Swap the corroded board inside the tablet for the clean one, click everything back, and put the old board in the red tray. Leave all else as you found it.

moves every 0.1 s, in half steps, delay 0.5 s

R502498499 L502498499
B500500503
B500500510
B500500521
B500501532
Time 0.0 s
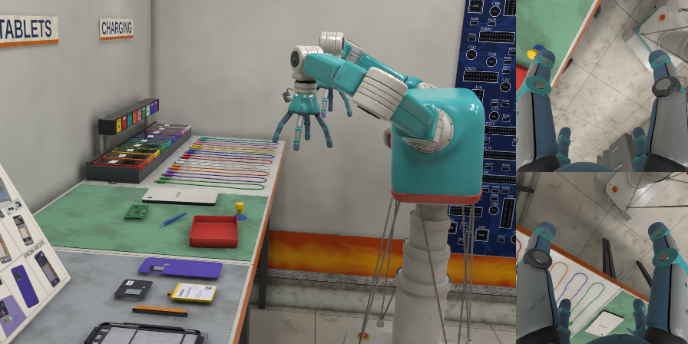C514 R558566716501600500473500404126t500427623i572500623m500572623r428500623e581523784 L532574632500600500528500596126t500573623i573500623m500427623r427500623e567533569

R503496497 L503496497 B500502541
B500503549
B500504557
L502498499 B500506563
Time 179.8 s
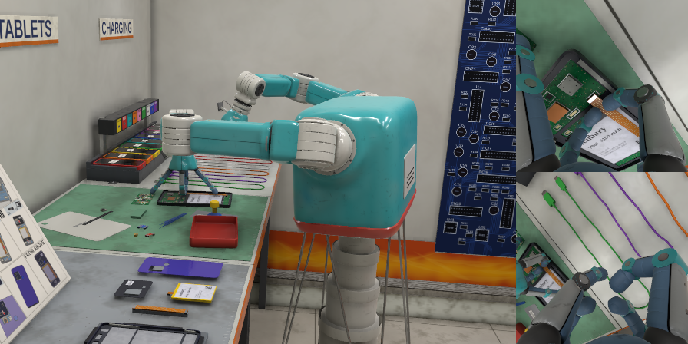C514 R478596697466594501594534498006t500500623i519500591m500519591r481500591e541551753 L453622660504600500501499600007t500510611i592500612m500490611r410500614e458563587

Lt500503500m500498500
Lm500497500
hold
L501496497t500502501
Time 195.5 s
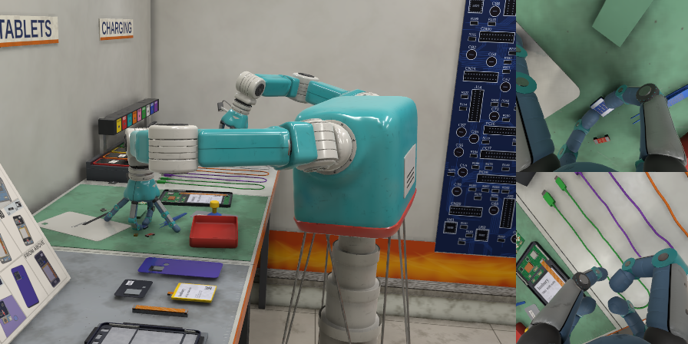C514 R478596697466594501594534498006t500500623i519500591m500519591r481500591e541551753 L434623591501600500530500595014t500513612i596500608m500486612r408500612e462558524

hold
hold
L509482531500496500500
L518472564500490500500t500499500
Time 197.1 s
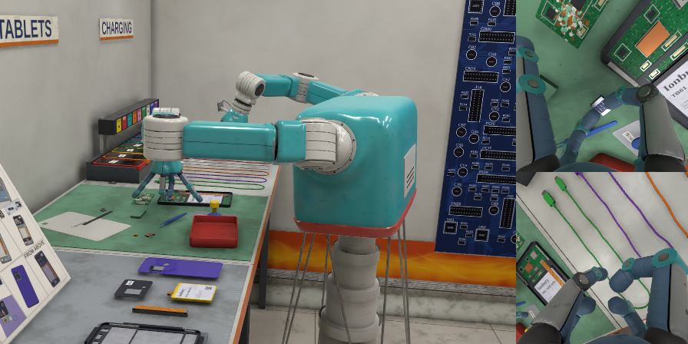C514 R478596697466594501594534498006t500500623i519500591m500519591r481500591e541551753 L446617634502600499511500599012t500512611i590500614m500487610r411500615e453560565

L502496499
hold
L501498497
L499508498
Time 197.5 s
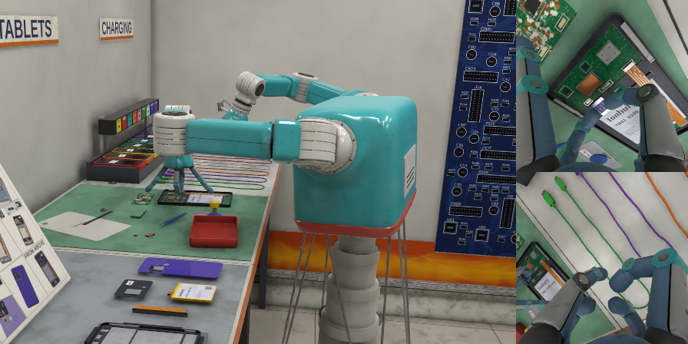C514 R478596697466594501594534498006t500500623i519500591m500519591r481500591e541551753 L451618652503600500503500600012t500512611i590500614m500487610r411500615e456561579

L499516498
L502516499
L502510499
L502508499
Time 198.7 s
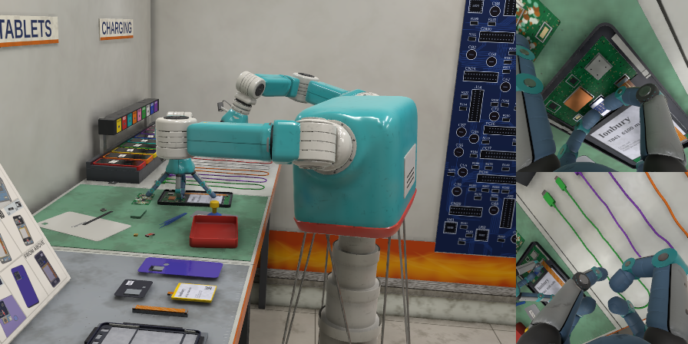C514 R478596697466594501594534498006t500500623i519500591m500519591r481500591e541551753 L451622652503600500503500600012t500512610i593500612m500487610r407500612e456564579

L502496499
L502480499
L502464499
L502470499t500501500i501500499r499500499
Li502500498m500499501r498500498
Li503500498r497500498
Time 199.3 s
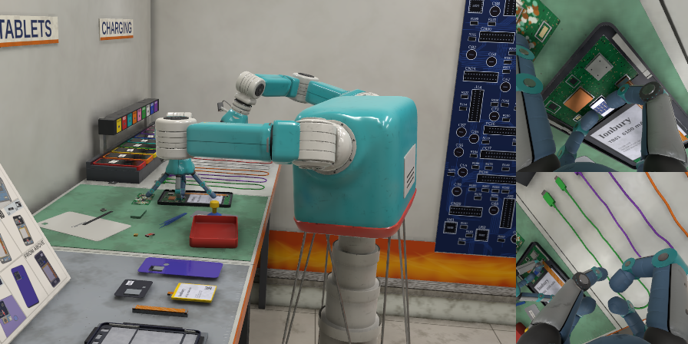C514 R478596697466594501594534498006t500500623i519500591m500519591r481500591e541551753 L451623652503600500503500600019t500516610i593500611m500484610r407500611e456564579

Lr497500497
L500496494501498502500t500497501i502500498m500503501
L496494465501488502500t500498500m500503499
L494492432498474501500t500497501m500503500
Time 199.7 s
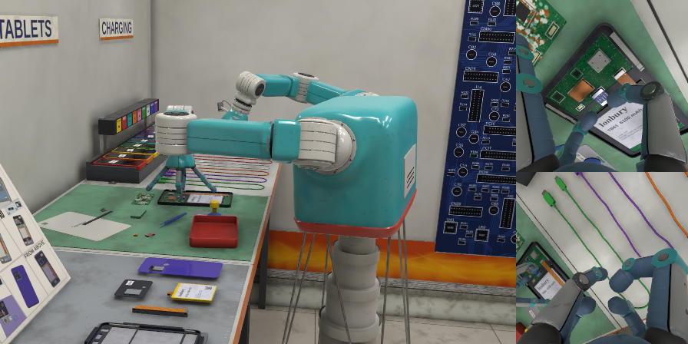C514 R478596697466594501594534498006t500500623i519500591m500519591r481500591e541551753 L451618652503600500503500600020t500517611i593500611m500483610r407500612e456561579

L492492410498468501500t500499499i502500498m500503498e489486413
L491494400500468500500t500497498i501500499m500506497r503500502
L489496394500468500500t500499499i503500498m500502499r499500500
L489498394500468500500t500498499i501500499m500504498r501500502
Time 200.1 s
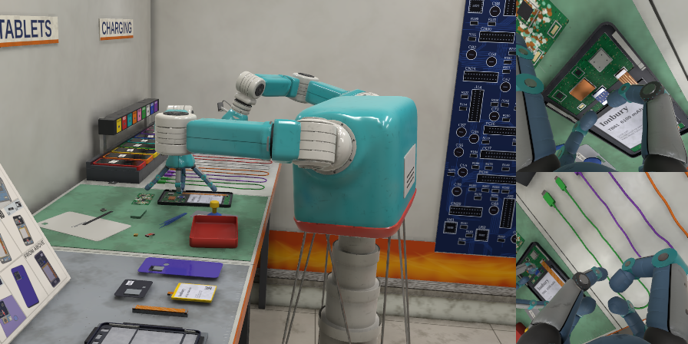C514 R478596697466594501594534498006t500500623i519500591m500519591r481500591e541551753 L451618649502600500499500600018t500515611i594500610m500484611r405500609e455561576

L491498393498468501500t500501501i503500497m500498502r498500498
L491498393498468501500
L489496394500468500500
L489496396500468500500r498500498
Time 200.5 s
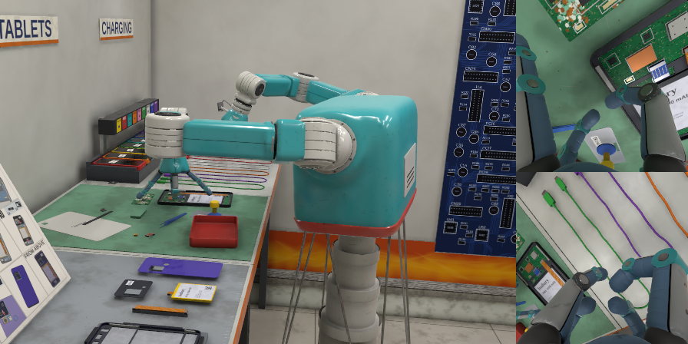C514 R478596697466594501594534498006t500500623i519500591m500519591r481500591e541551753 L448617628502600500475500597011t500513610i593500611m500489609r406500610e453558555

L489498396498470501500r498500498
L489498396498470501500r498500498
L490500410498468501500
L493502431500470500500r498500498
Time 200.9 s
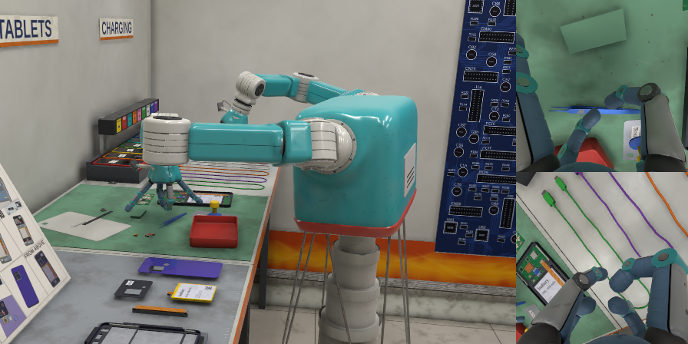C514 R478596697466594501594534498006t500500623i519500591m500519591r481500591e541551753 L445617605501600501452500588013t500514610i596500609m500487611r407500611e458556532

L498500463500482500500r498500498
Lr498500498
Lr498500498
hold
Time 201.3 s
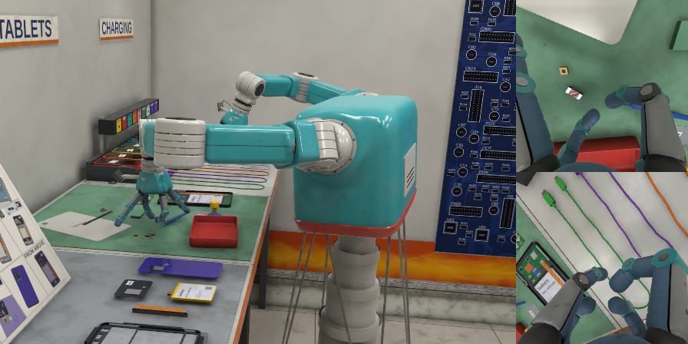C514 R478596697466594501594534498006t500500623i519500591m500519591r481500591e541551753 L442617583501600500432501573014t500514611i596500608m500487611r408500612e468553515

L500500500
L500512500r496500497
L500524500
L500522500e496506506
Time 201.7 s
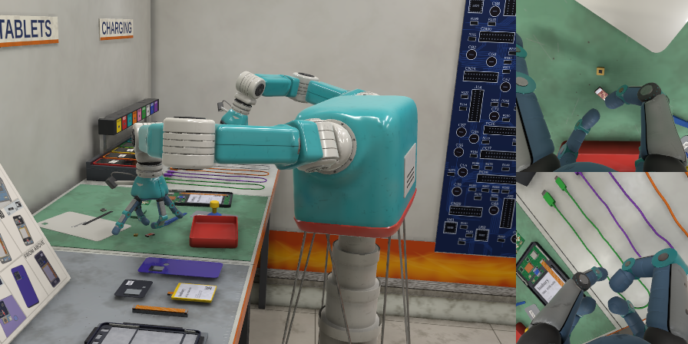C514 R478596697466594501594534498006t500500623i519500591m500519591r481500591e541551753 L442618578501600500426501568014t500514611i596500608m500487611r410500613e470552512

L500514500r497500497e498498505
L500508500r497500497e497504503
L502504499r497500497e499504503
L502500499r498500498e500498500
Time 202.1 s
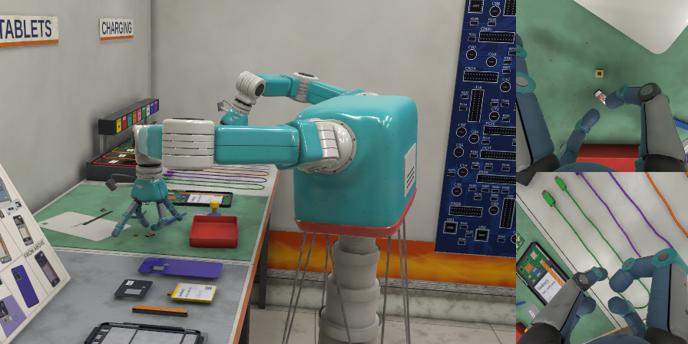C514 R478596697466594501594534498006t500500623i519500591m500519591r481500591e541551753 L441621578501600500427501568014t500514611i596500608m500487611r408500613e470554512

Le499500503
Lr497500497
Lt500496500m500505500r496500496
hold
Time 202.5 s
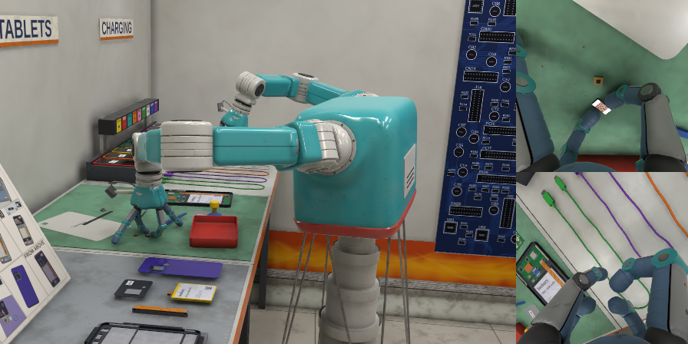C514 R478596697466594501594534498006t500500623i519500591m500519591r481500591e541551753 L441624578501600500427501568014t500514611i596500608m500487611r407500612e469554512

Lt500496500m500505500
Lt500496500m500505500
Lt500500499m500502499
Lt500499499i497500503m500503498r498500498
